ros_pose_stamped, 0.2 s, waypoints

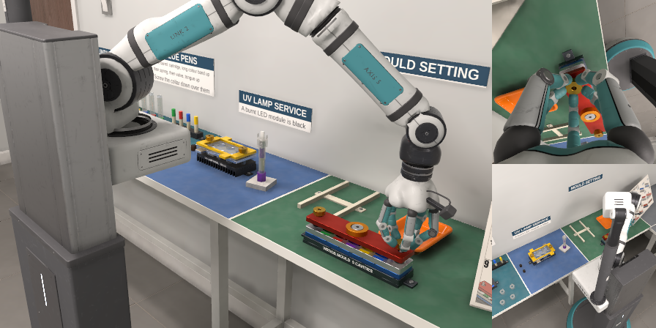R 404 -513 96, -1 3 -100, -26 97 4, 25, tips 0 -19 145, 17 -6 145, 12 17 145, -14 17 146, -20 -7 146. Base. Camera -470 -944 633, 64 67 -37, 72 -69 1
pose: {position: {x: 0.4041, y: -0.5126, z: 0.0955}, orientation: {x: 0.130, y: -0.991, z: -0.017, w: 0.002}}
gripper: {position: 0.0251}
thumb: {thumb_x: 0.0000, thumb_y: -0.0187, thumb_z: 0.1453}
index: {index_x: 0.0173, index_y: -0.0062, index_z: 0.1450}
middle: {middle_x: 0.0123, middle_y: 0.0170, middle_z: 0.1454}
ring: {ring_x: -0.0137, ring_y: 0.0172, ring_z: 0.1455}
little: {little_x: -0.0198, little_y: -0.0070, little_z: 0.1458}
base: {forward: 0.0000, left: 0.0000, turn_left: 0.000}

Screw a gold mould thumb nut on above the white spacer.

pose: {position: {x: 0.4041, y: -0.5134, z: 0.0995}, orientation: {x: 0.130, y: -0.991, z: -0.016, w: 0.001}}
gripper: {position: 0.0105}
thumb: {thumb_x: 0.0000, thumb_y: -0.0133, thumb_z: 0.1427}
index: {index_x: 0.0075, index_y: -0.0012, index_z: 0.1391}
middle: {middle_x: 0.0019, middle_y: 0.0078, middle_z: 0.1384}
ring: {ring_x: -0.0034, ring_y: 0.0055, ring_z: 0.1376}
little: {little_x: -0.0082, little_y: 0.0001, little_z: 0.1392}
